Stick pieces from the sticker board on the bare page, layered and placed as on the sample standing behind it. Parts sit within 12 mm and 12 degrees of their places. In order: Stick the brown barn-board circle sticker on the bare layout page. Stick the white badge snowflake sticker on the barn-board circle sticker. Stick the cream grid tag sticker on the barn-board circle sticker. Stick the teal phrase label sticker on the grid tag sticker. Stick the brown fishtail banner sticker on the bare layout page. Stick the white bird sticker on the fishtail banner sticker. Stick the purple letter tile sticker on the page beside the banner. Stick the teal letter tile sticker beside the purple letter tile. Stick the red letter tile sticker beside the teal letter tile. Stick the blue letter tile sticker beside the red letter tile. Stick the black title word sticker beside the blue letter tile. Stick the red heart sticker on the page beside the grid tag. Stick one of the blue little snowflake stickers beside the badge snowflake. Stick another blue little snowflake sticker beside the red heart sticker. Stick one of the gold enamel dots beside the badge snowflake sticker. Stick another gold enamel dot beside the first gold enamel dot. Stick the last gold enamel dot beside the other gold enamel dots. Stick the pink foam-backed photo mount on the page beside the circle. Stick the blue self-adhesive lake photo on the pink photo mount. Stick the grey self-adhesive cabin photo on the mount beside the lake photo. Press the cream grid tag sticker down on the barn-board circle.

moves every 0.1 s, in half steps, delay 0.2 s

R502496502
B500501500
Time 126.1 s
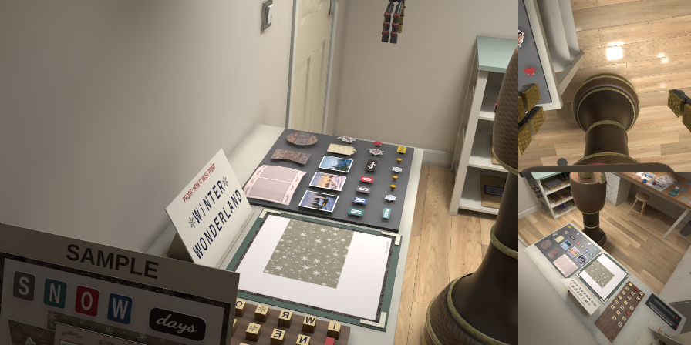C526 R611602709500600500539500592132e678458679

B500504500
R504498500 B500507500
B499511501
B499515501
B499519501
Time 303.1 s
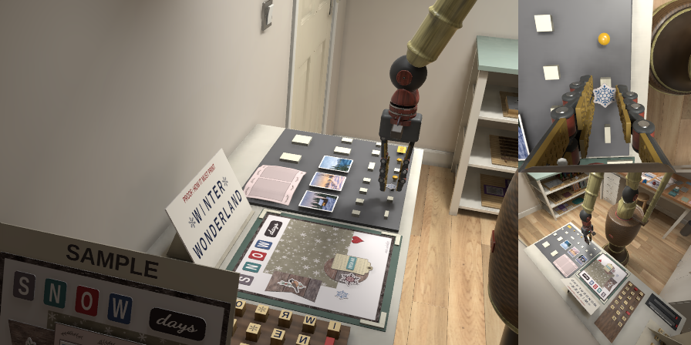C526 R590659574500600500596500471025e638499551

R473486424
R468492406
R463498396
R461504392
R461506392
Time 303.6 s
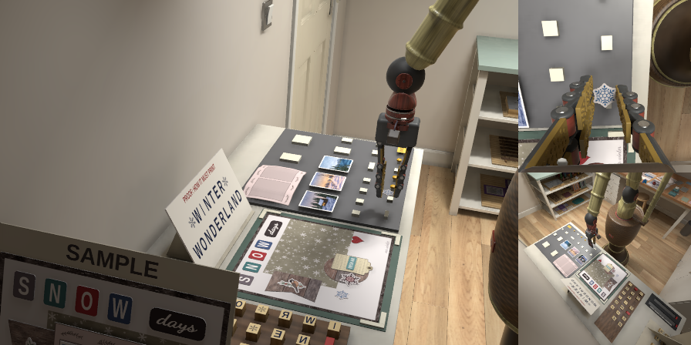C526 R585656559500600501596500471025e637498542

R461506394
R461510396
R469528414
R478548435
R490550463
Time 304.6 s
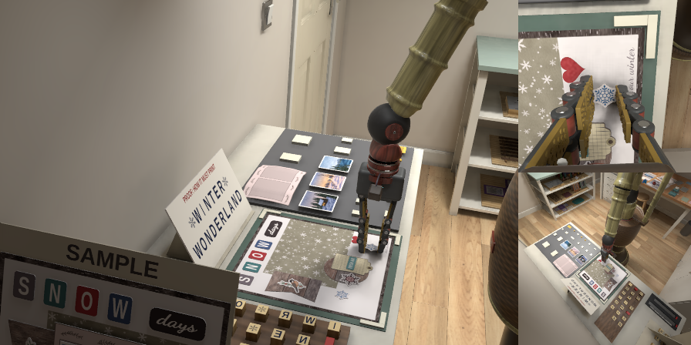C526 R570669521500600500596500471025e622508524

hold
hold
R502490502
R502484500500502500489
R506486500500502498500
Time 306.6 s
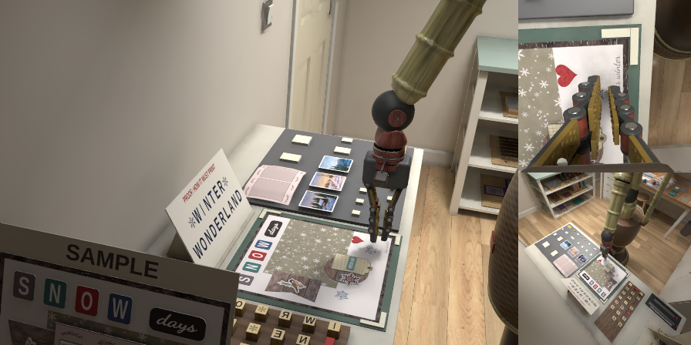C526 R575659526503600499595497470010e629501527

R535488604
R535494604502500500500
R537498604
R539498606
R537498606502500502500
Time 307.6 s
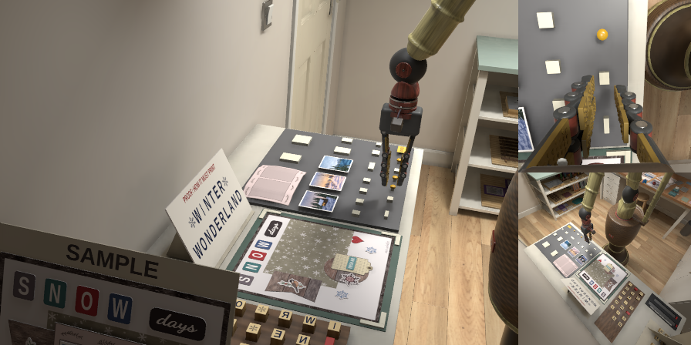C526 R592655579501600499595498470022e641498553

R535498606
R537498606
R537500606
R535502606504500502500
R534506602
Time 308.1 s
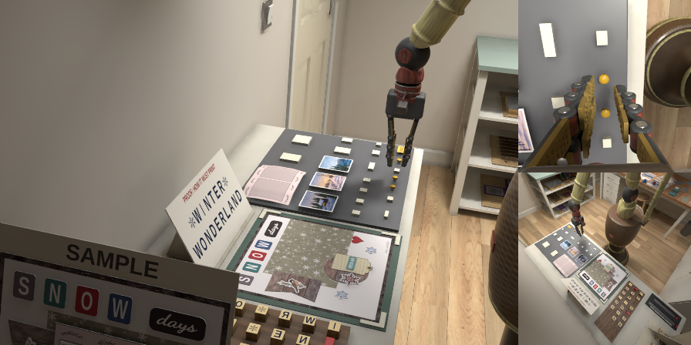C526 R601655607501600499595499470022e645500567

R532508594
R525510575502500500500
R517508551
R510504525
R504498508
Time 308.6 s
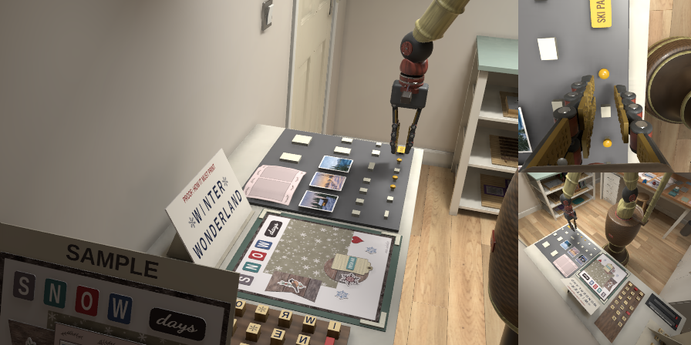C526 R607657628500600499595500470022e647504577

hold
hold
hold
hold
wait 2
R502496496
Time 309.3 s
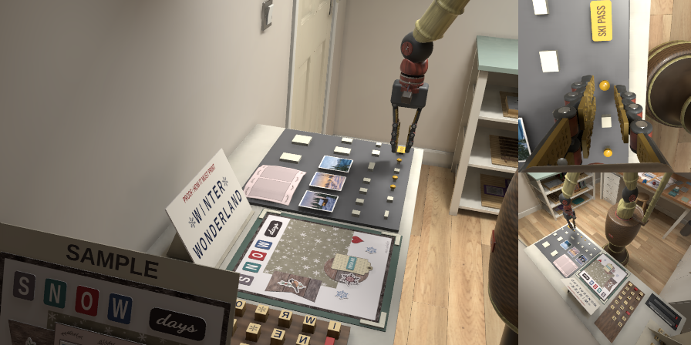C526 R608658630500600500595500470022e647505579

hold
hold
hold
R500514498
R500528498
R502536498
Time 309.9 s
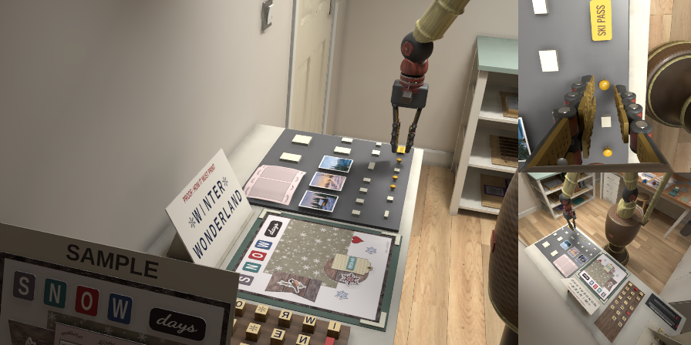C526 R608658630500600500595500470022e647506580

R502528500
R502516498
hold
hold
R502496496500500500487
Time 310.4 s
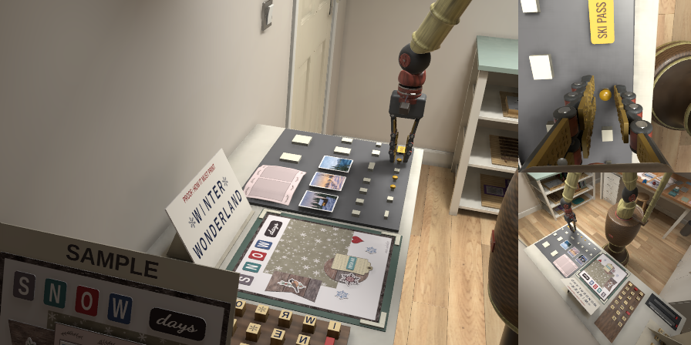C526 R608665630500600500595500470022e645510583

hold
hold
hold
hold
R500496500500500500495
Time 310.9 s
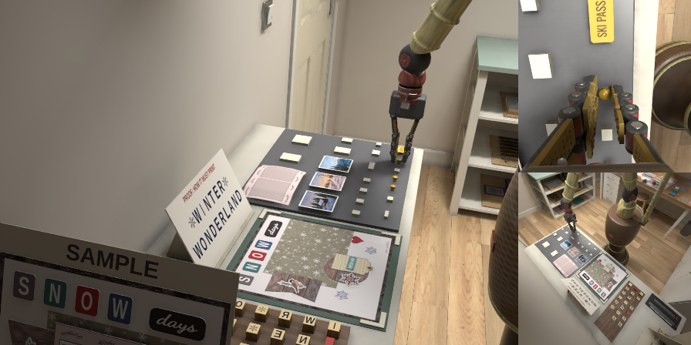C526 R608665630500600500595500470013e645510583

hold
R502496498
R502494498
R502484498
R502472498
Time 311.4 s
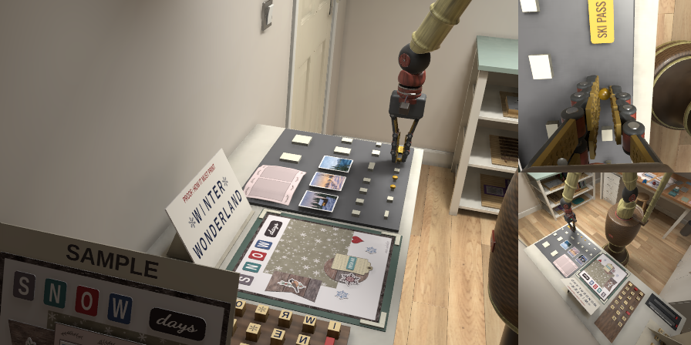C526 R608665630500600500595500470012e645510583

R502460498
R502456498
R500468498
hold
hold
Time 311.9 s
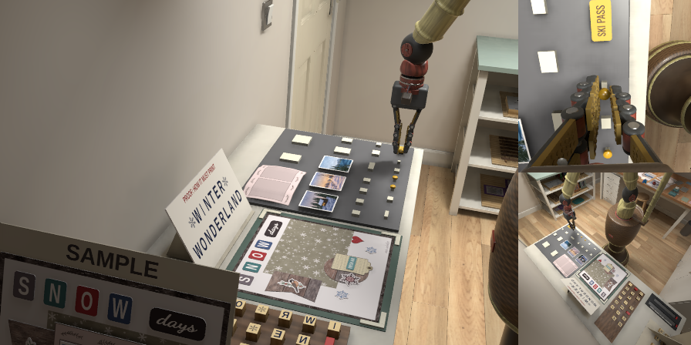C526 R608657630500600500595500470012e647505579

hold
R497494484
R492492466
R484488443
R479486421
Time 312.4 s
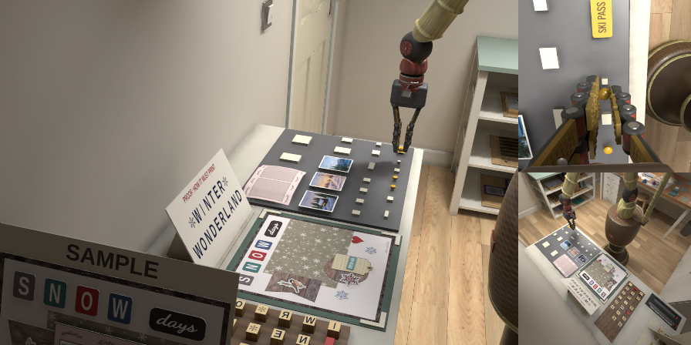C526 R607657627500600500595500470012e647504577

R474486405
R469488396
R467492392
R469496392
R469498392
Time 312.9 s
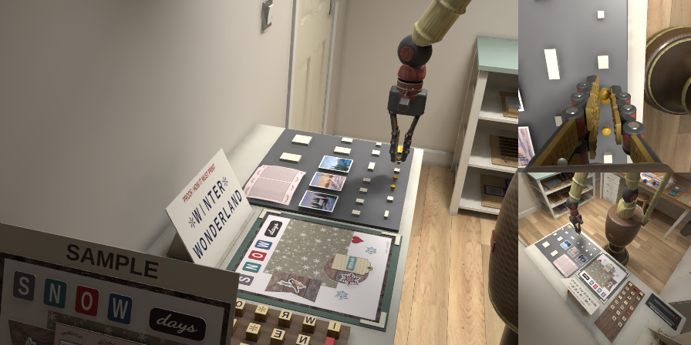C526 R600654603501600501595500470012e645499564

R469498392498500502500
R467500392
R469500390
R467500392
R469500392
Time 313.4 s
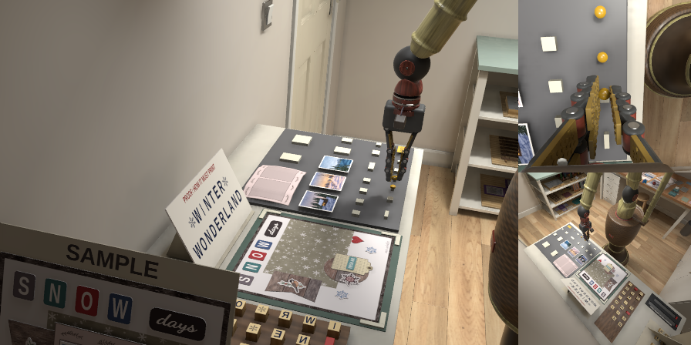C526 R591655574500600501595500470012e641497550

R469500394
R467500394
R467500394
R467500394498500500500
R467500394
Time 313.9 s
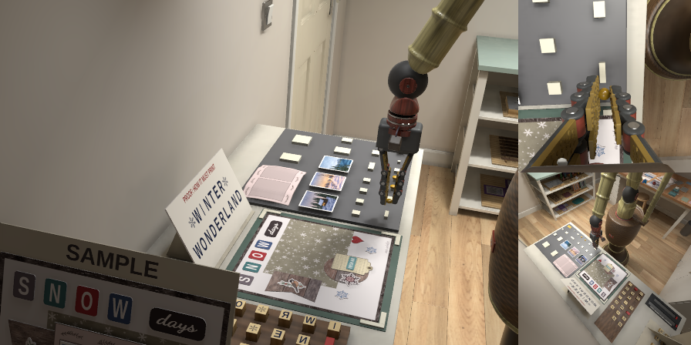C526 R583656546500600501595500470012e636497536

R467500394
R467500392
R467500394
R467500394
R467500394
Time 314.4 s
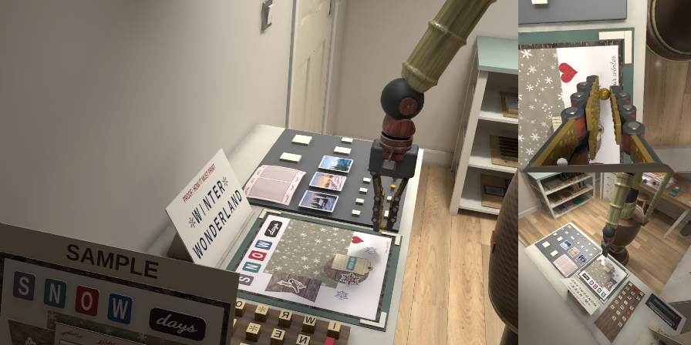C526 R574656518500600501595500470012e631500522

R465506394498500502500
R468514398
R475534415
R482550437
R490550465
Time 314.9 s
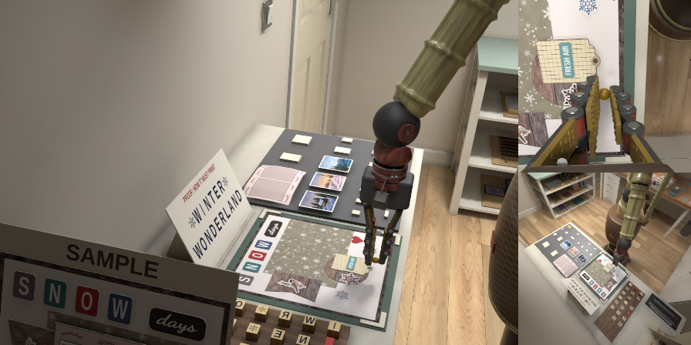C526 R566660491500600501595500470012e624506508

R493536482
R498522494
R502512500
hold
R502502502
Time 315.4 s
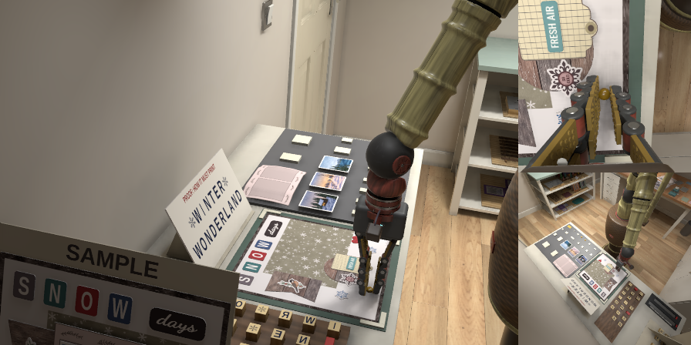C526 R564669485500600500595500470012e619512504

hold
hold
R502496502
hold
hold
hold
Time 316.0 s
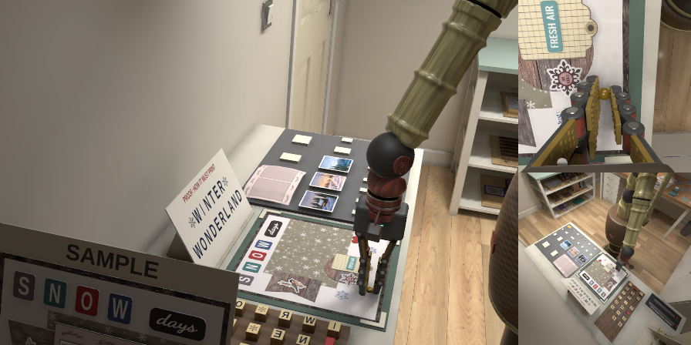C526 R564669485500600500595500470011e619512504

R502496500500500500510
R502496500500500500509
hold
R502498502
hold
hold
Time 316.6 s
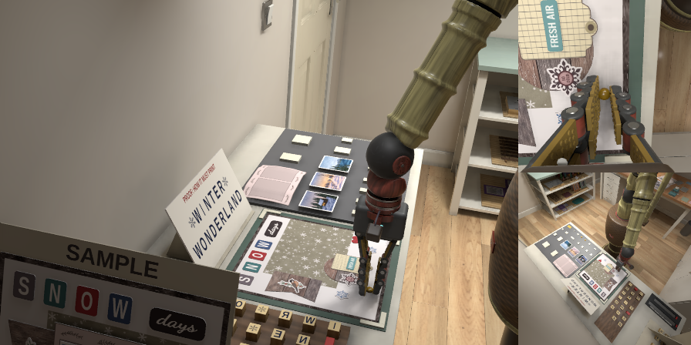C526 R564669485500600500595500470014e619512504

R502498502
hold
R502492504
R504476508
R509454519
R515434541
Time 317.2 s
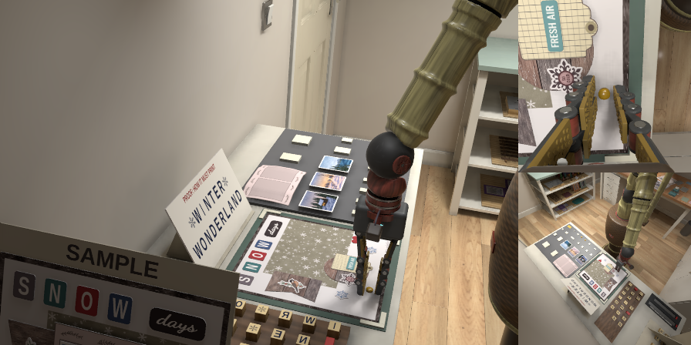C526 R564668486500600500595500470021e620511505

R522432567
R530452590
R535478604
R537492610
R537496610
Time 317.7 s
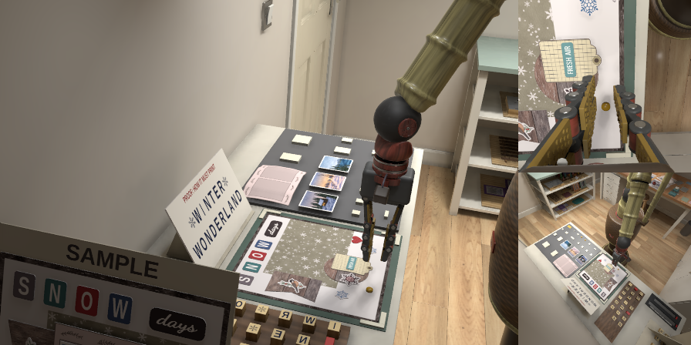C526 R569655501499600500595501470021e630501516

R537498610
R537498610
R537498612
R537496612
R537498612
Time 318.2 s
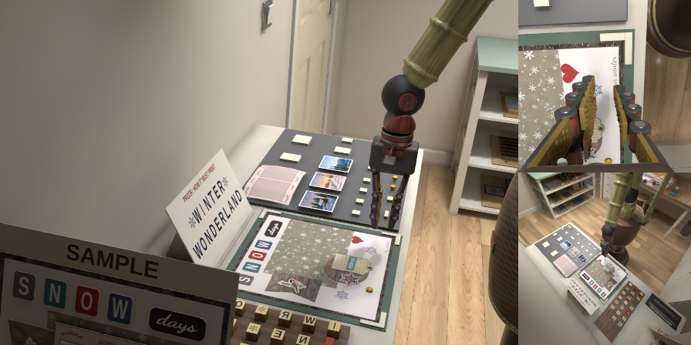C526 R577655530499600499595500470021e635497530

R537498612
R537498612
R535498612
R535498612
R535498612
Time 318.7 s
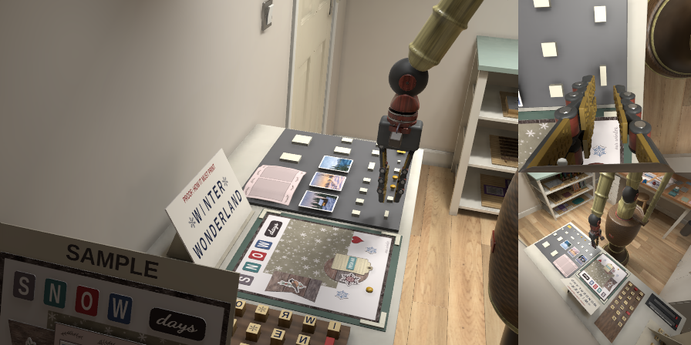C526 R586655559499600499595500470021e640497544

R535500612
R535504610
R535508606
R532510596
R525508575
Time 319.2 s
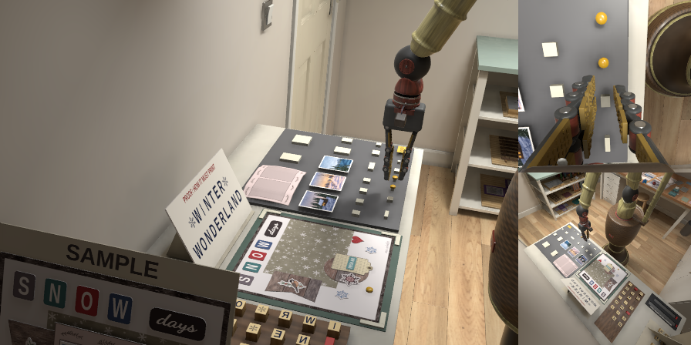C526 R595656588499600499595501470021e643499559

R517506549
R509502521
R502500506
hold
R500498498500500500500
